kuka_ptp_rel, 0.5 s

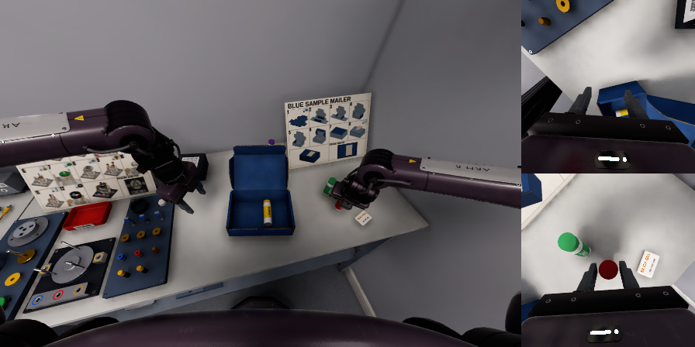R joints 102 59 -122 117 -65 -32 -7, 486 -308 73, 41 -23 -88, -49 -87 0, 40. L joints 122 55 -123 119 -67 17 43, 424 202 162, 0 -17 -99, 95 -32 5, 60. Torso joints 766. Base. Head 0 49. Camera 134 0 625, 66 0 -75, 0 -100 0

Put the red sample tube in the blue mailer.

R: PTP_REL {A1 0.05, A2 0.02, A3 0.03, A4 -0.01, A5 -0.09, A6 0.14, A7 -0.03}
R: GRIP(32.5)
